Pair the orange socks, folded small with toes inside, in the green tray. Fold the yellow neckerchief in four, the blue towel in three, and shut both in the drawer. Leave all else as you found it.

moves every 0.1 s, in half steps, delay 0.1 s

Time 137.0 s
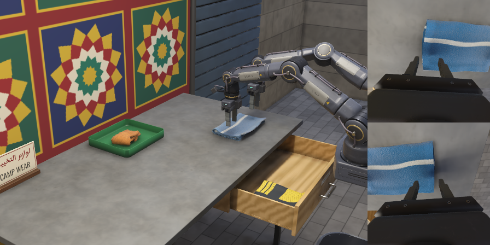C523 R587714800495600492554509583052e665641786 L553714747506600508554491583049e607634695

R497560506 L495560503
R502542500 L502542500502500500500
R502530498 L502530498
R502514498 L502514498
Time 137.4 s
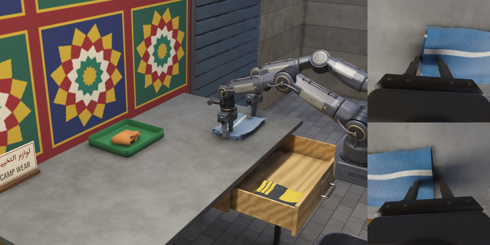C523 R586726801493599490554512583049e664646787 L552726749507599510554488583049e605640696

hold
hold
hold
hold
R501506496500500498491 L504506501498500500492
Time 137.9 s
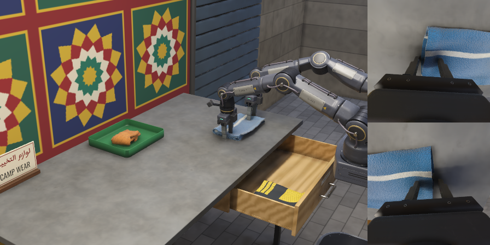C523 R586726801492599489554513583049e664646788 L552726749507599511554487583049e605640696

R499506494500500498478 L506506503498500500478
R498506489 L509506508
R494508485502500498466 L511508510498500502466
R498510489 L507510505498500502500
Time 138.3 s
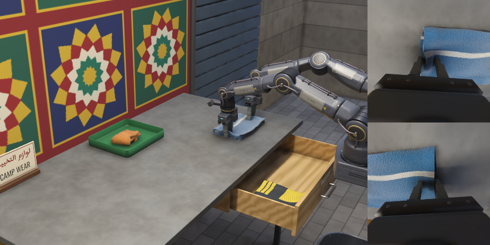C523 R584725799492599489554513583016e663647787 L553726751507599511555487583017e605640697

R498512489502500498490 L508512503498500502490
R498512489500500498492 L507512505498500500492
R496514487500500498493 L509514506496500499493
R496514487500500498493 L510514504498500500493
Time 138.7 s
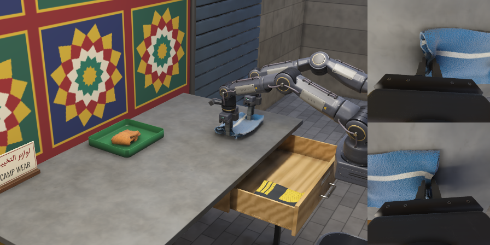C523 R584726798492599490554513583013e662647785 L554726752507599511554487583012e606641698

R498514489500500498494 L508514503498500500494
R501512492500500498494
R501512492500500498494 L506512501
R501512492498500498494
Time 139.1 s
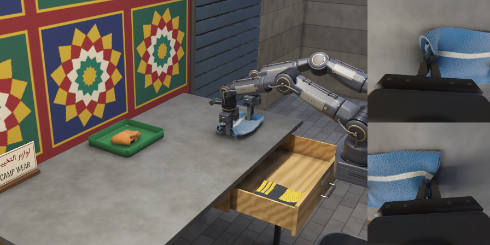C523 R583725798493599490554512583012e661647785 L554725753506599511554488583009e606641698

R501510492
L506510499
R501510494500500500500
hold
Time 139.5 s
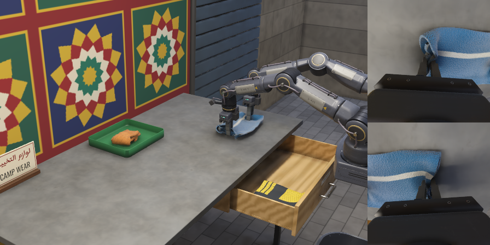C523 R583725797493599490554512583011e661647785 L554725753506599511554488583009e606641698

hold
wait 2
R509474491505500495500 L511474494493500503500
R516438490509500491500 L516438488489500506500
R524418490511498492500 L523418481489500508500
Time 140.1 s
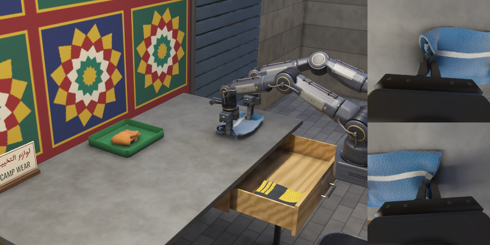C523 R584720797496600493555508583011e662642783 L555720752504600507555492583008e609636698

R533418485511498494500e523440494 L528418476489498506500
R547438475509500495500 L542438468491498505500
R560456467505500497500 L557456460493500503500
R576474457 L573474451
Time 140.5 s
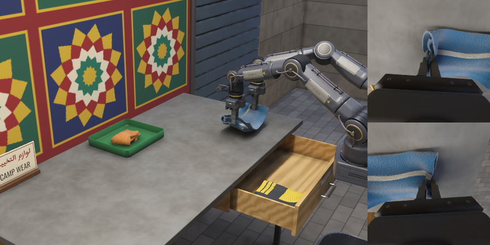C523 R592708793499600499554501584011e670627783 L562708747501600501554499584008e617620695

R587486447500500498500 L584486445
R594494442 L593494440
R594494444 L593496440
R594496444e563450496 L593496440
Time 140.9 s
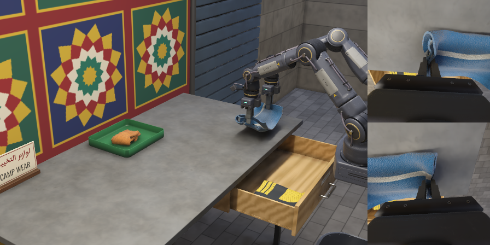C523 R610705782500600500554500584011e684613783 L580705736500600501554499584008e628604685

R592496442e560456493 L592496442
R594496442e561456487 L595496440
R592496444e555458483 L591496440
R594498442e556460481 L593498440
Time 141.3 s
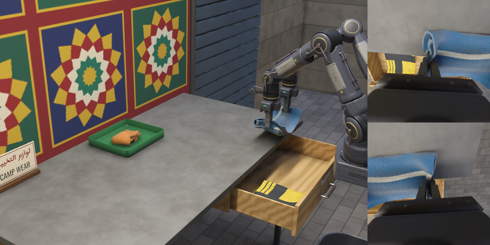C523 R629704770500600500554500584011e697603780 L599704724500600501554499584008e638593675

R590504445e550468480 L588504443
R579522452e531480485 L579522450
R567542458e509492491 L565542458
R554566466e480506501 L552566466
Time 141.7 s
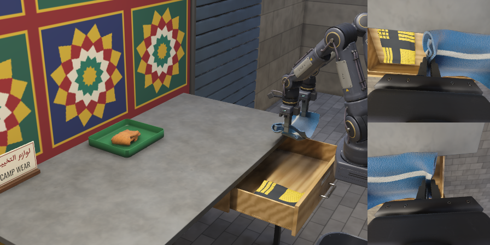C523 R647707759500600500554500584011e704598776 L617707713500600501554499584008e644589669

R541586474e452520507 L541586472
R529596482e430532509 L529596480
R520598487e418540505 L518600487
R511600492e407550497 L509602491
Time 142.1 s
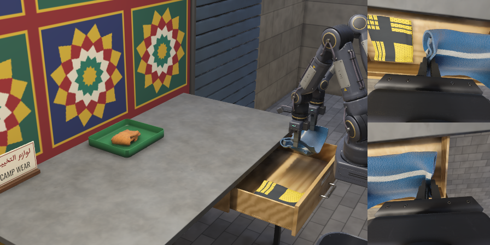C523 R655725754500600500554500584011e691604778 L625725708501600500554499584008e639596683

R502600498e403556489 L505600497
R500596500e404558481 L500596498
R500590500e409560471 L500592498
R500578500e422554467 L500580498
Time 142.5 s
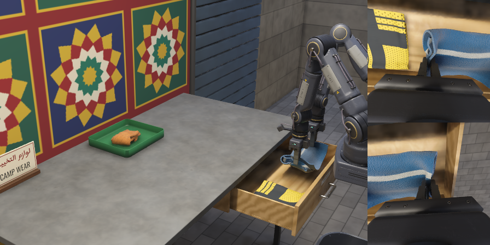C523 R656748754500600499554501584011e672615774 L626748707501600500554500584008e630611699

R500562502502500500505e438546468 L500564498
R501546504e455536475 L498546498
R503532507502500500511e470528485 L497534495500500502514
R507516509e488514498 L493520493
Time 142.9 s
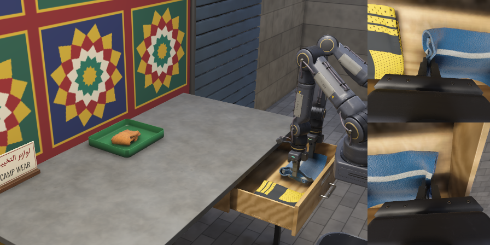C523 R656758754500600500554500584018e662623769 L626758707500600500554499584008e627621705

R508504511500500500519e499504504 L492508489500500500528
R510500512e505500507 L490500486500500500500
R509498509502500500514e505500507 L492498487500500500540
R509494509e507496507 L494496489500500500530
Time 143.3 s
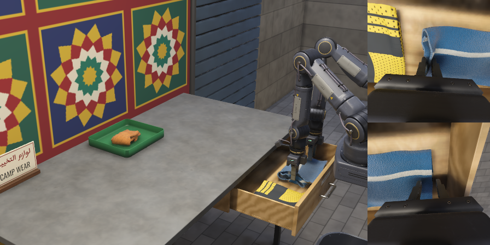C523 R657759756500600500554500584044e663623770 L624759705500600500554500584028e624622703

R507484509 L494486489
R505452507e544460519 L495452491
R505420505e583438540 L497418493
R513404506 L498402488
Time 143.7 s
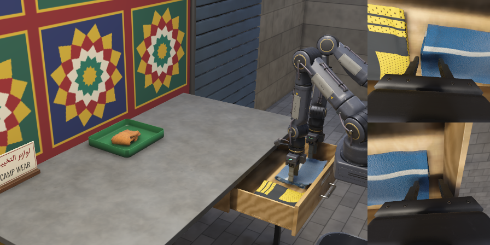C523 R658752758500600501554500584050e672615774 L623752703500600501554499584050e626613697

R522402514 L496402477
R531404523 L490404462
R536412528 L487412453
R525446518 L493446468
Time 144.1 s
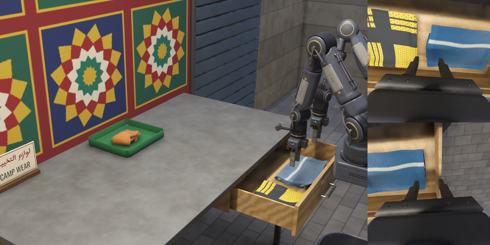C523 R664730763500600501554500584050e697602779 L621729696500600501554499584050e634596677

R511480508
L500500498
R500500500
hold
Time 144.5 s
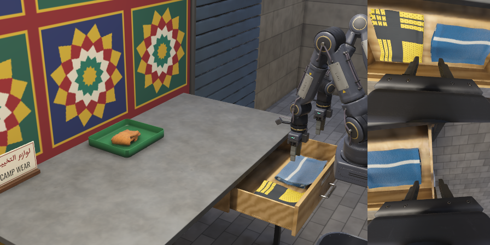C523 R665727764500600500554500584050e701601779 L620727695501600500554499584050e635594674

hold
R508482511500488500500 L487500457
R514464525498476500500 L473502417
R520456529500472502500 L470502398
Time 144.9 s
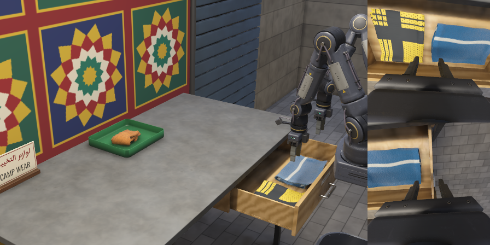C523 R666725766500600500549500587050e707599780 L618727689500600500554500584050e632594668

R520456529500472500500 L470502398
R518458527500474500500 L472502396498500500500
R514462525500476500500 L480502398496500499489
R513472520500480500500 L496502400496500497500
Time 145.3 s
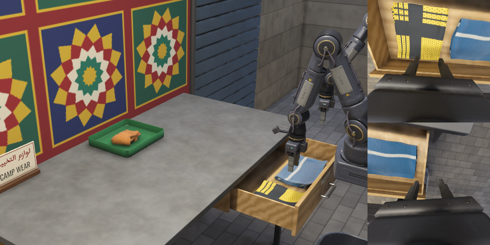C523 R670716772500600500531500595050e720595777 L612728667501600500554499584050e628594653

R510480516500486500500 L510502400495500493473
R505488507500492500500 L528504401492500489500
R504494503 L542504401490500486477
L550504403490500486500
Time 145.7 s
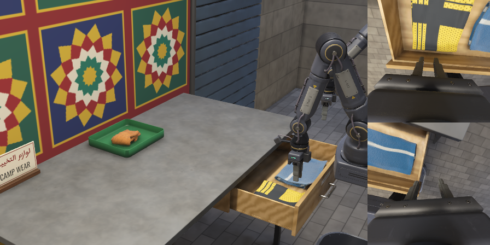C523 R671712775500600499522501597050e723594776 L617729643508600495554499584009e628594641

R502500500 L549502407490500488491
L543504422490500488500
L534506441493500491500
L522512465
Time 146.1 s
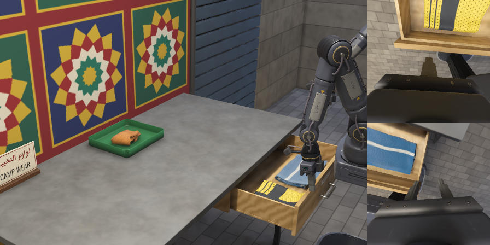C523 R671712775500600500522501597050e723594776 L625730628516598490554500584000e627595635

L512520486500500502500
L504540499501500506500
L497556504505500509500
L489554508508500511500
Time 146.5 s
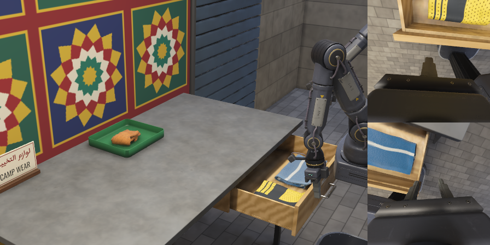C523 R671712775500600500522500597050e723594776 L627736625514598490554501584000e617602636

L480538511510500514500
L473522518511500518500
L464510523513500522500
L455504529515500523500
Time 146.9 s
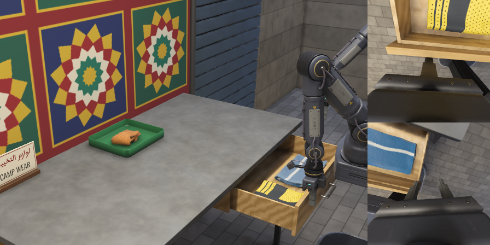C523 R671712775500600500522500597050e723594776 L622744628504600497554500584000e612608632

L448504534515498523500
L423504549514500525500
L407504560514500525500
L397504565514502525500
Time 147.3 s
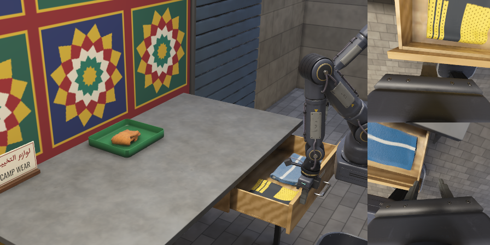C523 R672712775500600500522500597050e723594776 L611744635489599507554500584000e611609630

L399502565515502523500
L399502565514500525500
L399500565514500525500
L401500563514500525500
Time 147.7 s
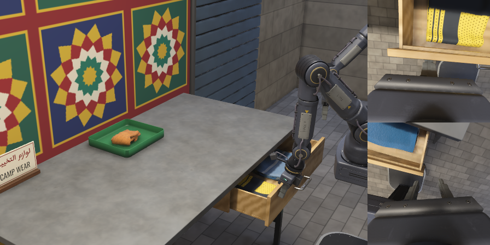C523 R671712775500600500522500597050e723594776 L593745648474595516554500584000e608612632

L401500561514500525500
L415498553513500520500
L428496543510500516500
L439496537508500511500
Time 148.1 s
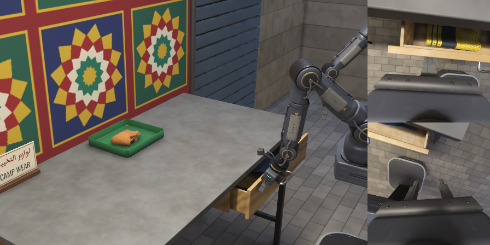C523 R671712775500600500522500597050e723594776 L576745658463590524554500584000e604616634

L444494534506500511500
L462494522
hold
hold
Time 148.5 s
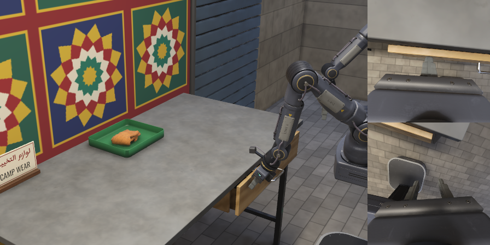C523 R671712775500600500522500597050e723594776 L569745663459588526554500584000e602617636

L487494504
hold
hold
hold
R500500500
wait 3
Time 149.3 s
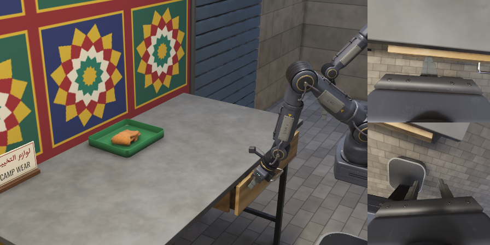C523 R671712775500600500522500597050e723595776 L569745663459588526554500584000e602617635

L485494506
L483494507
L478494511
L476494512
L476494512
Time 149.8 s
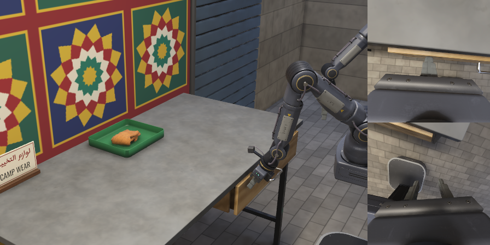C523 R671712775500600500522500597050e723595776 L567745664460588526554500584000e602618636

L478494511
L478494511
L476494510
L476494510
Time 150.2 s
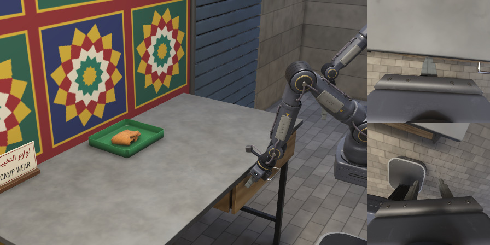C523 R671712775500600500522500597050e723595776 L565745666460588526554500584000e602618637

L478494511
L478494511
L476494510
L473494514
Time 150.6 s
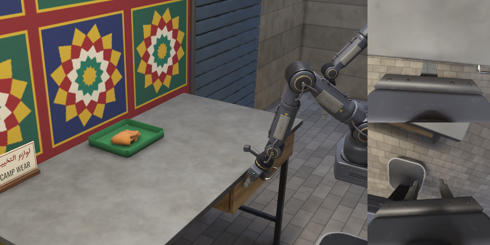C523 R671712775500600500522500597050e723595776 L564745666460588526554500584000e601618637

L469494515
L500500500500500500500
hold
hold
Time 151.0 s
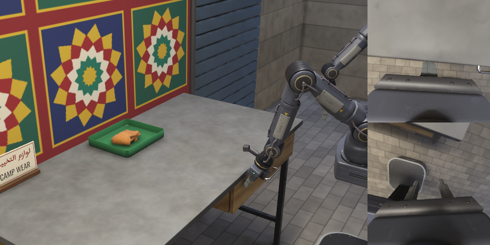C523 R671712775500600500522500597050e723595776 L564746666461589525554499584000e602618638

hold
hold
hold
L529486480493500491500
L563472463487502482515
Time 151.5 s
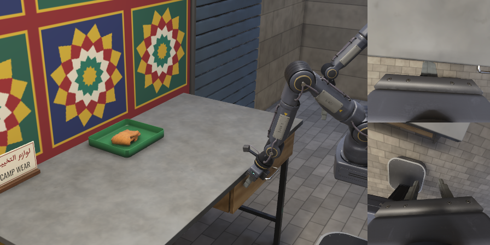C523 R671712775500600500522500597050e723595776 L565745666461589525554499584000e603616637

L578456468483508479500
L577444486483514479537
L574434506481520479500
L572428516479524476540
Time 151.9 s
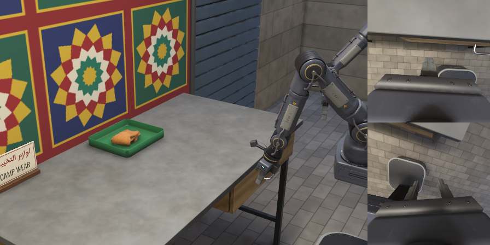C523 R671712775500600500522500597050e723594776 L582734661479597515561501579020e615603639

L573424522479526476538
L572424522481524479540
L571424524481524479531
L568426521481524479500
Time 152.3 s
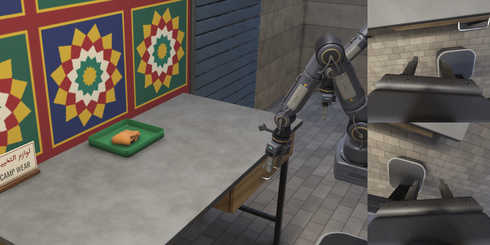C523 R671712775500600500522500597050e723594776 L597718666496600503575501567078e631592639

L544452513488516486500
L515482504495506495500
hold
hold
